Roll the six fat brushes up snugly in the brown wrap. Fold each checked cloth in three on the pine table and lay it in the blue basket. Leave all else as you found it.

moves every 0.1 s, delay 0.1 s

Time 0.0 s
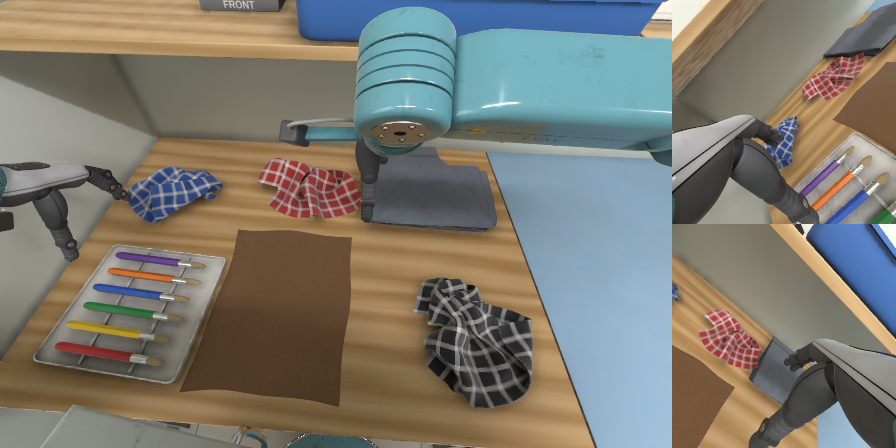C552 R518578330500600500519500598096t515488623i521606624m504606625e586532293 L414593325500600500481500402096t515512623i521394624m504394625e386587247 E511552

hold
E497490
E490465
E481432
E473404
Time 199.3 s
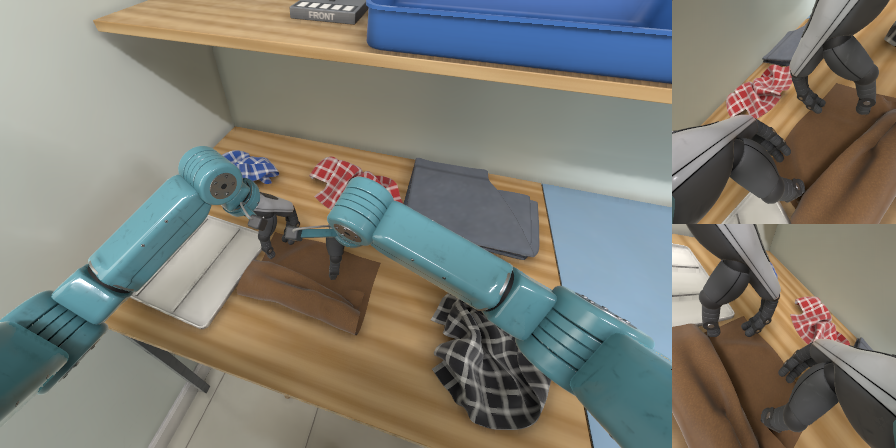C549 R505626336486598484507517598051t515514624i521580625m504580625e572586282 L477626346502598478448482417038t515480625i521427625m504427625e417595285 E509549

R500502501504504501500 L501502502503496497500
R500502501505504501500 L501503502503496497500
R501502501505504501500 L501502502504496496500
R501502501505504502500 L501502502503496496500
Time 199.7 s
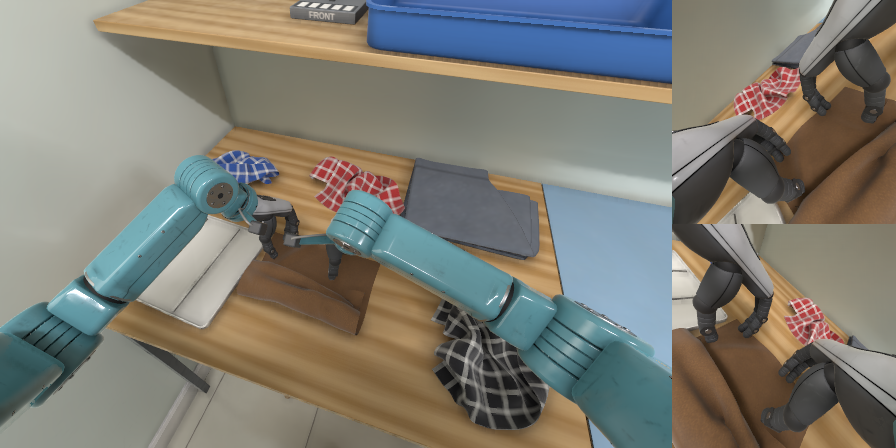C549 R505627337484598490512512599051t515514624i521580625m504580625e572588281 L477627347507598483452488413038t515480625i521427625m504427625e416597282 E509549

R500503501505504502500 L501502502503497496500
R500503501504504501500 L501503502503496497500
R500503501504504500500 L500504502503496497500
R500505500504503500500e502502498 L501506501503497497500
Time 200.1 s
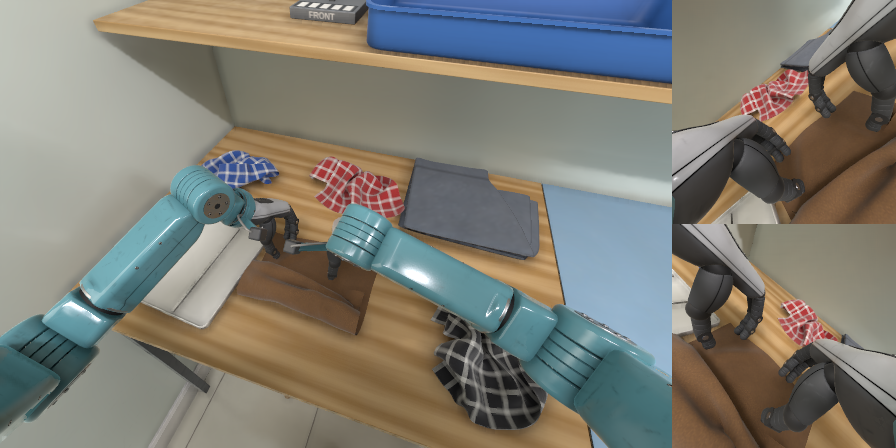C549 R505628338482598499518504598051t515514624i521580625m504580625e573591279 L478628348514598488457495410038t515480625i521427625m504427625e416599279 E509549

R500508500503502501500 L501508500502498498500
R500510501 L501510500501499499500
R500512500 L500511501
R500510500 L500509500
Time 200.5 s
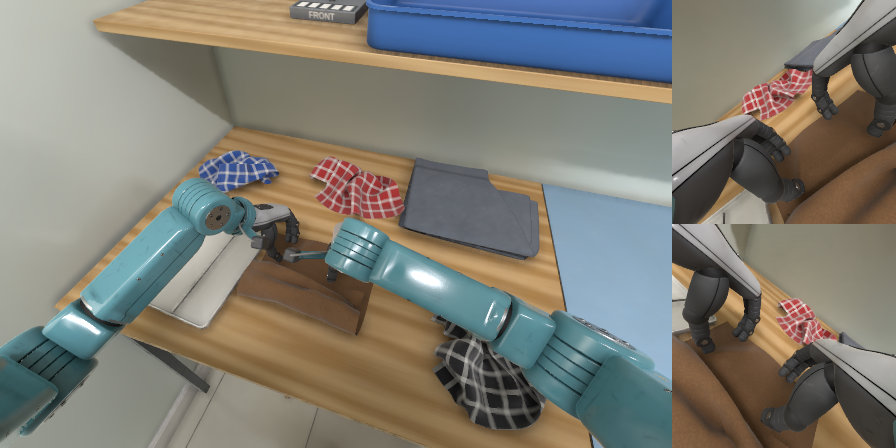C549 R505632338481598501519503598051t515514624i521580625m504580625e573592278 L478632348515598490458497409038t515480625i521427625m504427625e416601277 E509549

R500506500 L500507500
R500503500
hold
hold
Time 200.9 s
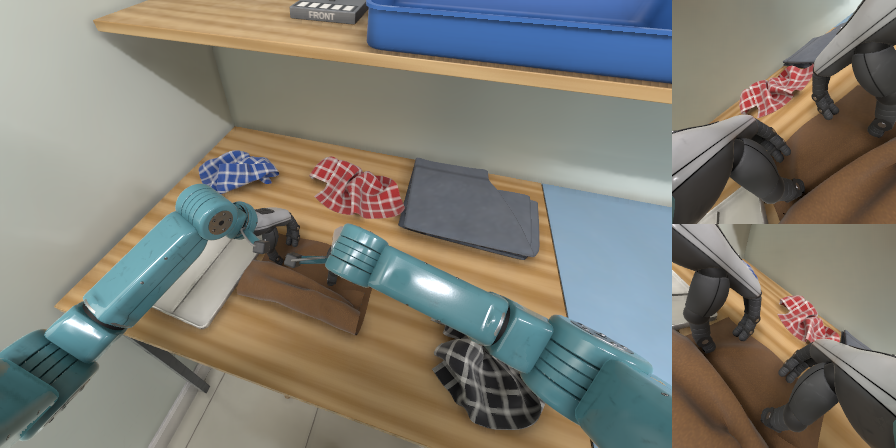C549 R505634338481598501519503598051t515514624i521580625m504580625e573592277 L478633348515598490458497409038t515480625i521427625m504427625e416601276 E509549

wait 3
R500501500 L500501500
hold
R500501500 L500502500
R500501500 L500502500
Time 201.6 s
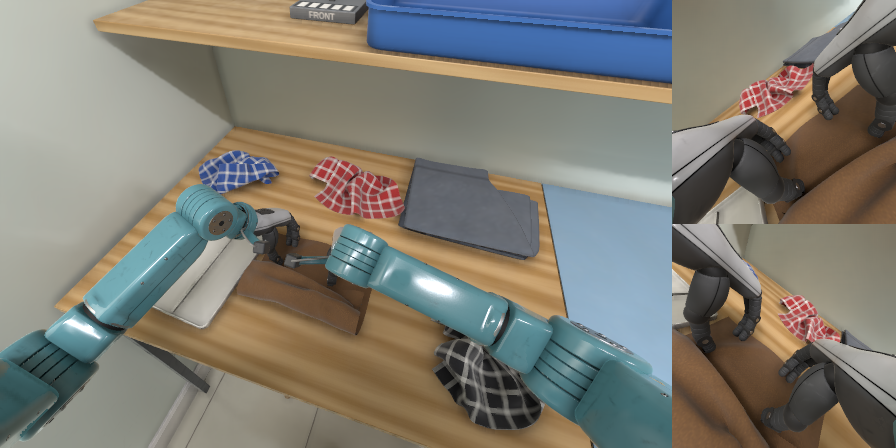C549 R505634338481598501519503598051t515514624i521580625m504580625e573593277 L478634348515598490458497409038t515480625i521427625m504427625e416601276 E509549

R499502500 L501502499
R499502500
L500502500
R500502500 L500502500
Rm500500501
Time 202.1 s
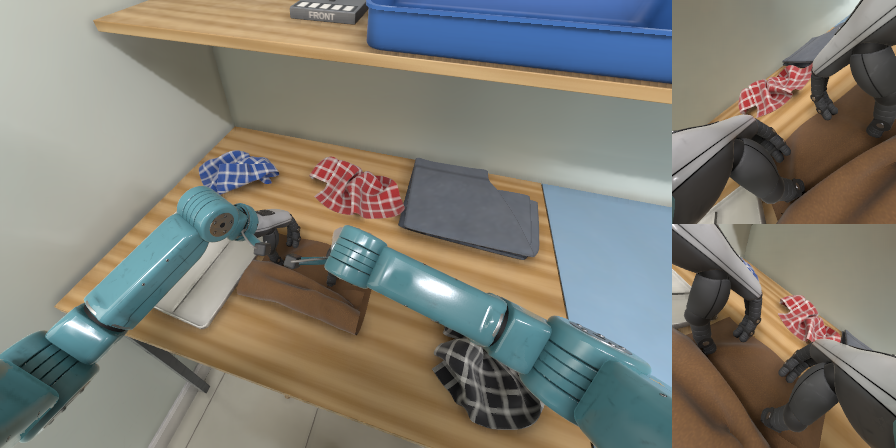C549 R504634338482598501519502598051t515514624i521580625m504580625e573593277 L479634348515598490458498409038t515480625i521427625m504427625e416601276 E509549

Lm499499500
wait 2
R500502499t500498500i500502500m501503501 L499501499t500502500i500498500m500496501
R499502498t500497500i500503500m501504501 L499501498t500503500i500497500m500495501
R499502498t500497500i500503500m501506501 L499501498t500504500i500496500m500494501
R499502498 L499502498i500498500
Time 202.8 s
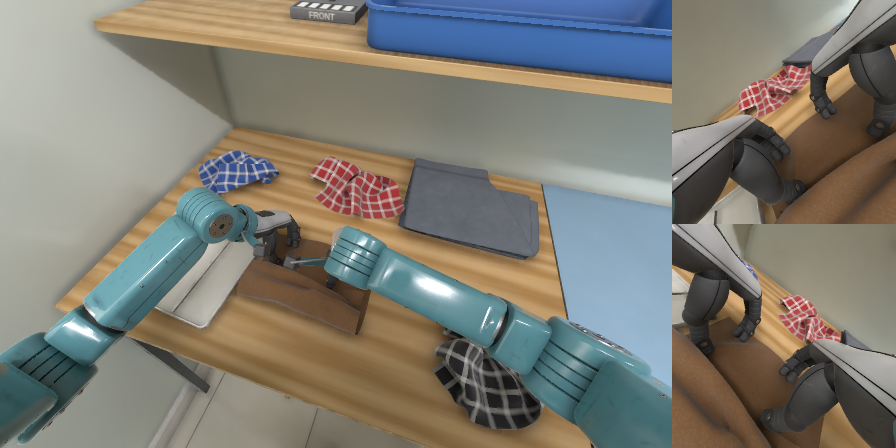C549 R504634338482598501519502598055t515512624i521582625m505582625e573593277 L478634348515598490458498409043t515482625i521424625m504424625e416601276 E509549

R499502498t500497500i500502500m500507500 L499502498t500504500i500496500m500492500
R499503498 L499502498t500502500i500498500m500494500
R499503498t500496500i500503500m500507500 L499502498t500504500i500496500m501491500
R500502498t500498500 L499502498i500498500m501494501
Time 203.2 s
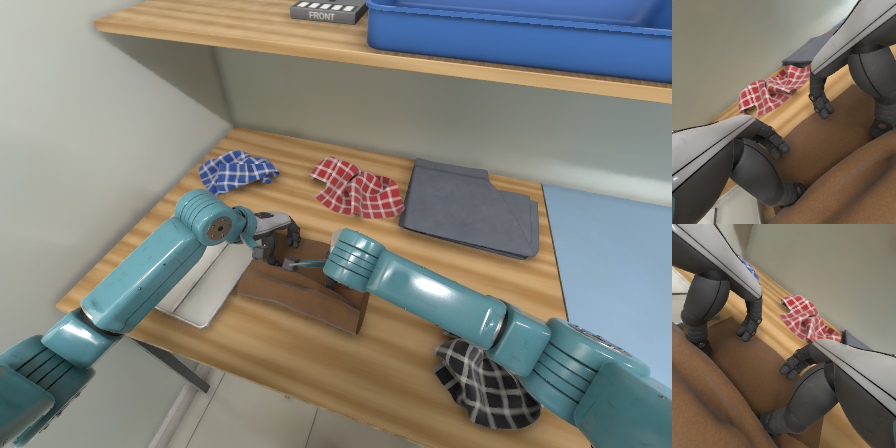C549 R504634337482598501519502598062t515509624i521585625m504586625e573593277 L478634347515598490458498409051t515486625i521421625m504419625e415602275 E509549

Rt500497500i500504500m500507501 L499502498t500505500i500496500m500492501
R500502499i500502500 L499502498t500503500m500494501
R500502499t500496500i500503500m499507501 L499502497t500504500i500495500m500492501
R500502499t500497500 L499502498i500497500
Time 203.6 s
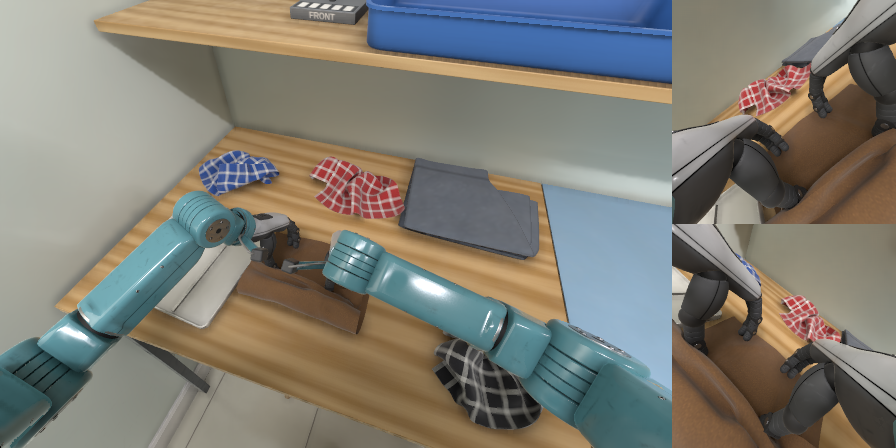C549 R504634336482598501519502598068t515506624i521588625m504590625e573593277 L478634346515598491458498409060t515490625i521416625m504413625e414602274 E509549

R500503499t500496500i500503500m499508500 L499502498t500505500i500496500m500491501
R500503499t500498500 L499502498t500503500m500493501
R500503498t500497500i500503500m500508500 L499503498t500505500i500496500m499492500
L499503498i500496500m499493500
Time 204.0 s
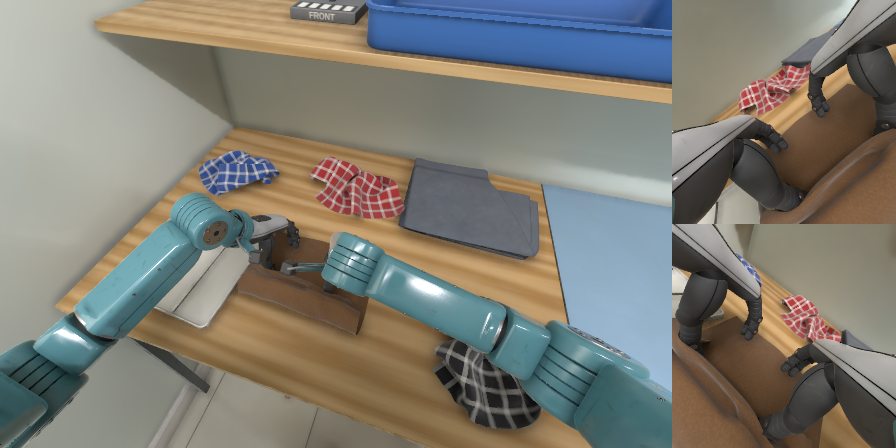C549 R503634335482598502519502598075t515503624i521591625m504595625e573594276 L477634345515598491458498409069t515494625i521412625m504408625e414602273 E509549

R500502499t500495500i500504500m500507501 L499503498t500504500i500496500m499492500
R500502499m500505501 L499503498t500504500i500496500
R500503499t500495500i500503500m500506501 L499503498t500504500i500496500m500493500
R500503499t500497500i500502500m500505500 L499503498m500495500
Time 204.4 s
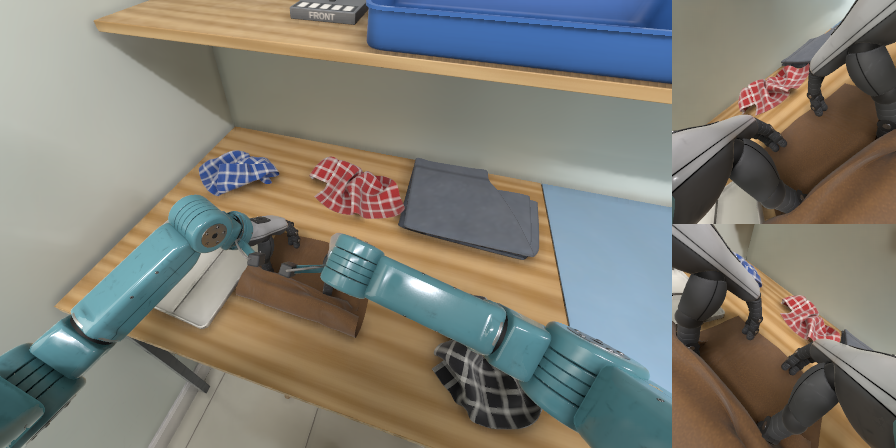C549 R503634335482598502519502598084t515498624i521595625m504598626e573594276 L477634344515598491458498409079t515499625i521407625m504403625e413602272 E509549

Rt500499500m500504500 Li500499500
Rm500503500 Lm500498501
Rt500502500m500503500 Lt500498500i500502500m500500501
Rt500506501i500497501m500499500 Lt500493501i500505501m500503501
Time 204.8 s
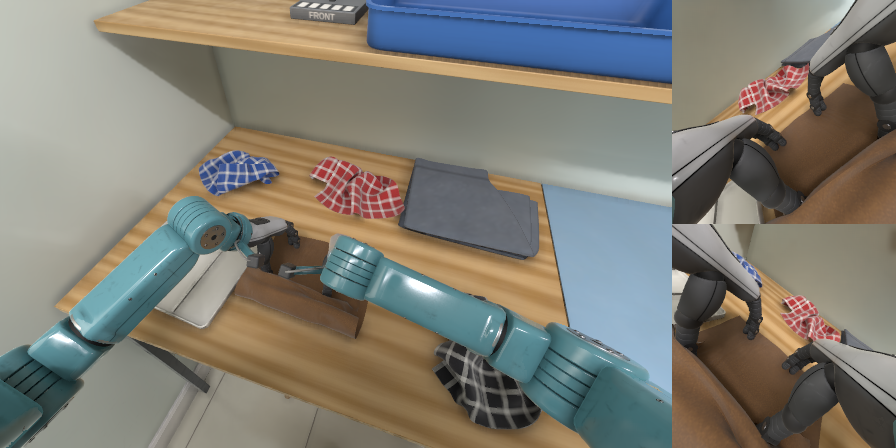C549 R503634334482598502519502598085t515498624i521596625m504600625e573594276 L477634343515598491458498409081t515500625i521406625m504401625e413602272 E509549

Rt500510501i500494501m500497500 Lt501488501i500508501m500505501
Rt500508501 Lm500506500
Rt500503500i500497500 Lt500495500m500505500
Rt500492499i500505499m500497500 Lt499510499i500493499m500503500
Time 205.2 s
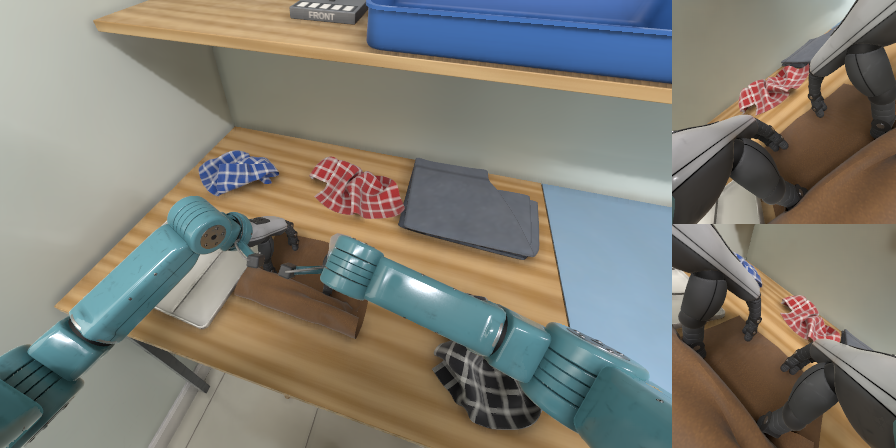C549 R503634334482598502519502598074t515506625i521591626m504599625e573594276 L477634343515598491458498409065t516489626i521414626m504404625e413602272 E509549

hold
Lt500510499m500502501
Rm500497501 Lm500503501
Rm500496501
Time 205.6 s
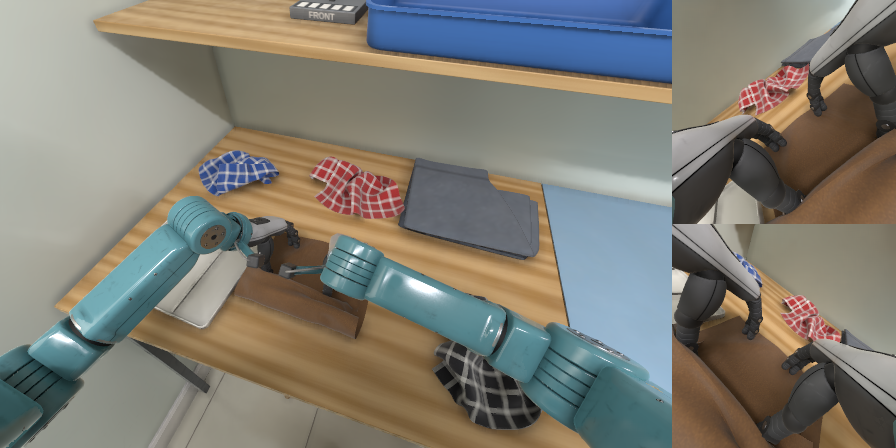C549 R503634335482598502519502598084t515498624i521596625m504598625e573594276 L477634343515598491458498409080t515500625i521406625m504404625e413602272 E509549

hold
hold
Rm500496501 Lm500504500
hold
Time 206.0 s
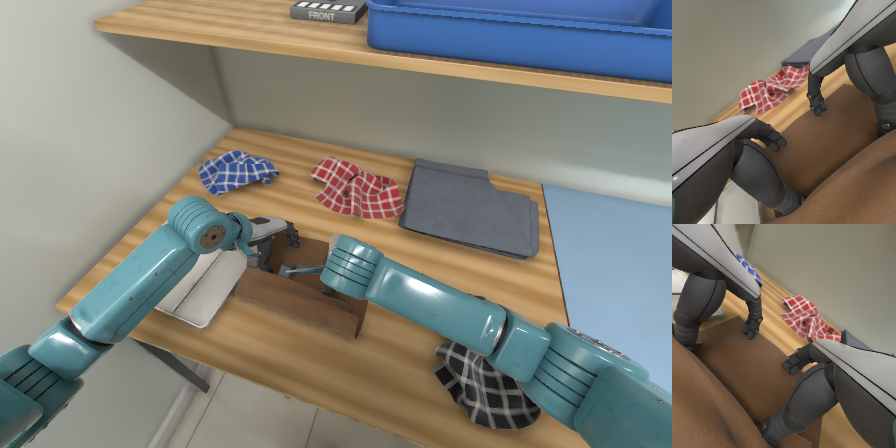C549 R503634335482598502519502598084t515498624i521596625m504597625e573594276 L477634343515598491458498409080t515501625i521406625m504405625e413602272 E509549

Rm500496501
hold
Rm500495501 Lm500503501
hold
hold
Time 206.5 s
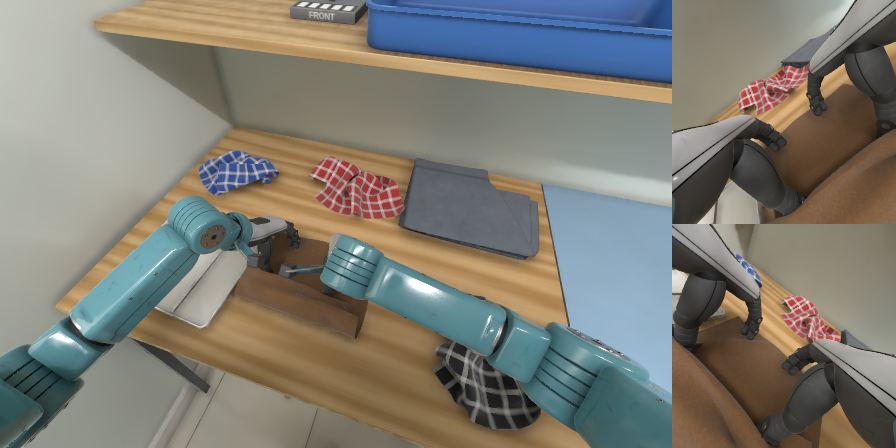C549 R503634335482598502519502598084t515498624i521596625m504596626e573594276 L477634344515598491458498409080t515501625i521406625m504406625e413602272 E509549

Rm499496500
hold
hold
hold
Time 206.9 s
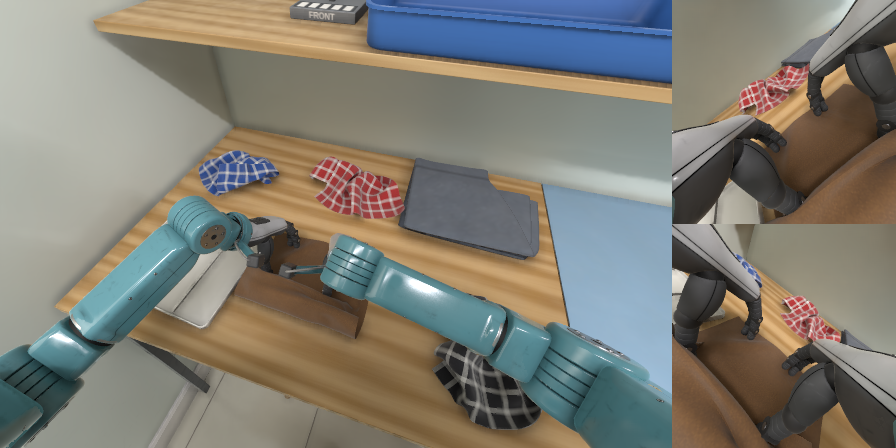C549 R503634335482598502519502598083t515498624i521596625m504595625e573594276 L477634344515598491458498409080t515501625i521406625m504406625e413602272 E509549

hold
Rm500498500
hold
hold
hold
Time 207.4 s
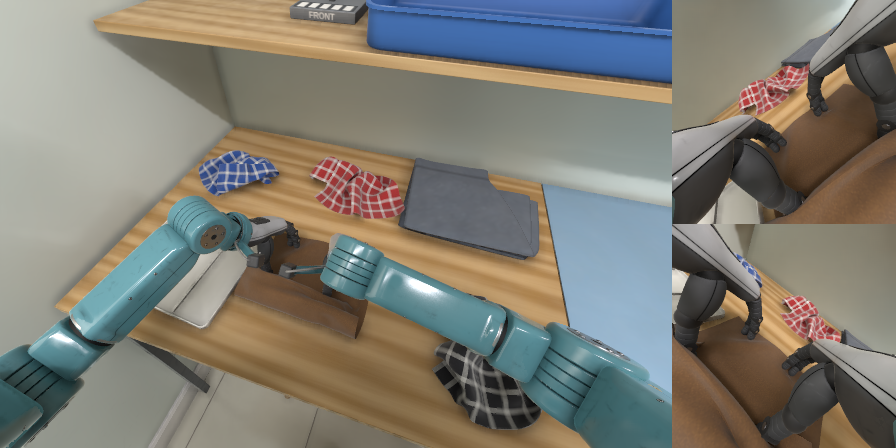C549 R503634335482598502519502598083t515498624i521596625m504595625e573594276 L477634344515598491458498409080t515501625i521406625m504406625e413602272 E509549

Rm499498500
Rm499499501
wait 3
Rm500499500
Rt500499500i500501500m500500501 Lt500501500i500498500m499501501
R501503499t500498500i500502500m500501500 L499503499t500502500m499500501
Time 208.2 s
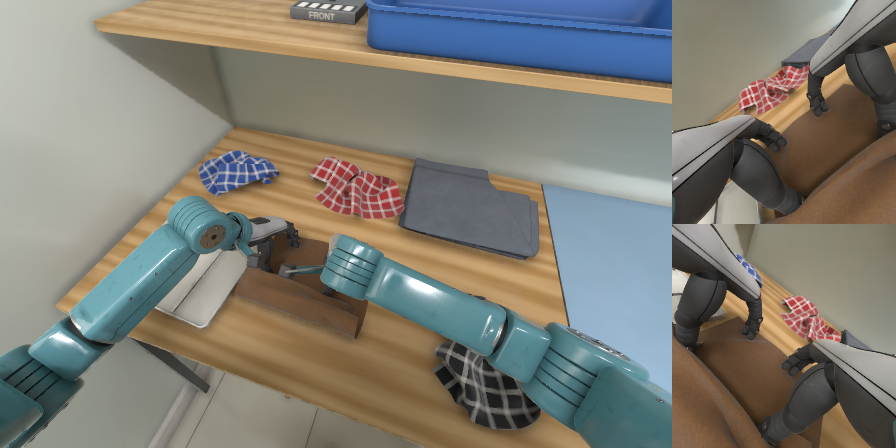C549 R503634334482598502519502598083t515498624i521596625m504596625e573594276 L477634344515598491458498409080t515501625i521406625m504406625e413602272 E509549

R500503498t500499500i500501500 L499503498t500501500
R500503498t500498500i500502500m500503500 L498503497t500502500i500498500m500498500
Rt500499500i500501500
R500503498t500496500i500503500m500505501 L499503498t500504500i500497500m500496500
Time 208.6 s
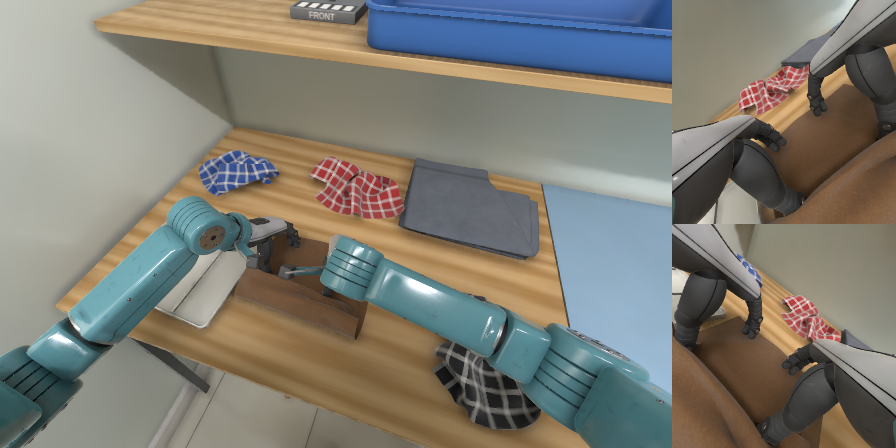C549 R503634334482598502519502598088t515496624i521599625m504598625e573594276 L477634343515598491458498409085t515503625i521403625m504403625e413602272 E509549

R500503498t500497500i499500500m500503501 L499503498t500502500i500499500m500498500
R500503498t500495499i500503500m500506500 L499503497t500504499i500497500m500495500
R500503498t500498500i500501500 L499503498t500502500i500499500m500497500
Rt500497500i500503500m500507500 L499503498t500505499i500496500m500495500
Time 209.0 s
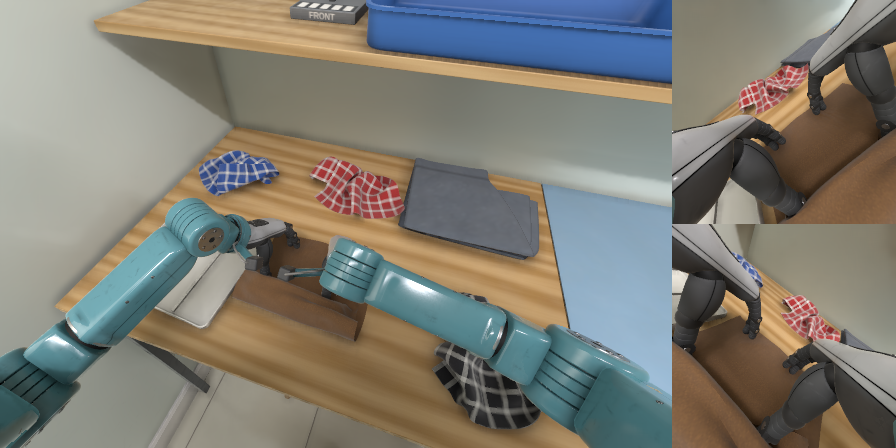C549 R503634333482598502519502598094t515492624i521602625m504601625e573595276 L477634342515598491458498409091t515506624i521400625m504400625e412602271 E509549

R500503499t500499500i500501500m500505500 L499503498t500501500i500499500m500497501
R500503499t500498499i500503499m500508499 L499503498t500503499i500497499m500494500
R500503499 L499503498m500494500
Rm500506500
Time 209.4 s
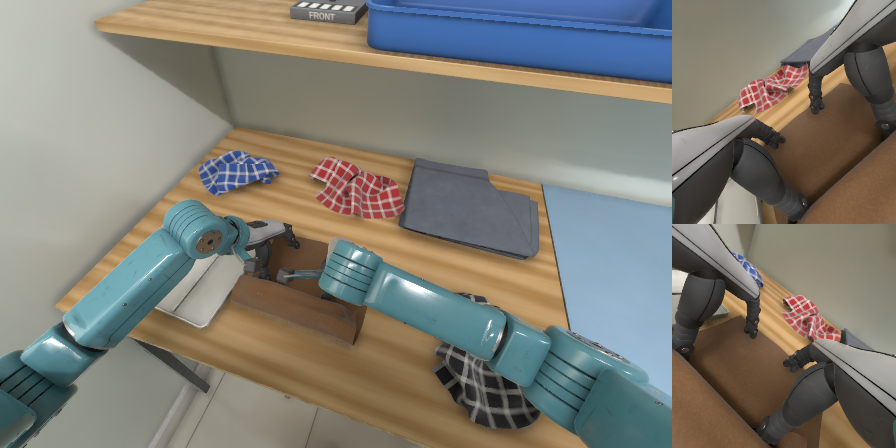C549 R503634332482598502519502598096t515490624i521604625m504606625e573595275 L476634341515598491458498409096t515509624i521400626m504396625e412602270 E509549

R500502500
Rm499502500
Rm499500500
Rm499499500 Lm500499501
R501501501m500498500 L500502501
R501500502m500497501 L500501501m500500501
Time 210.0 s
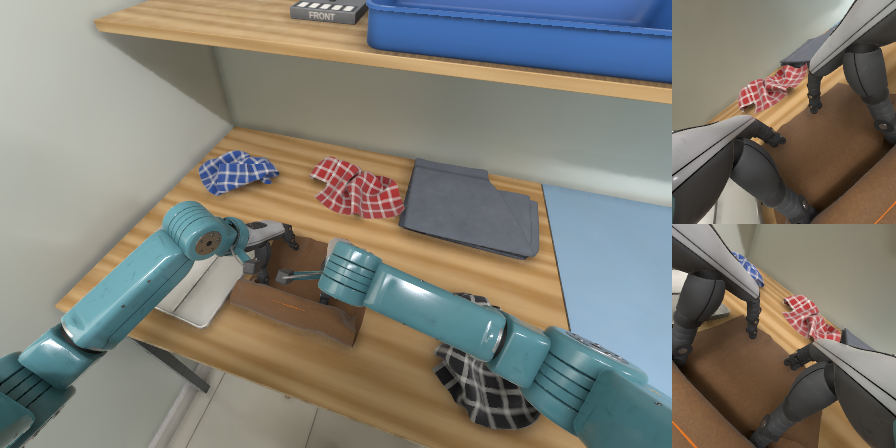C549 R502634332482598501519502598096t515489623i521605624m504609625e573595275 L476634341515598491458498409096t515510623i521400626m504394626e411602270 E509549

R502499503 L501500502
R502498504m499497501 L502499504
R502498506 L502498506
R502497507m500499500 L502497508m500501499
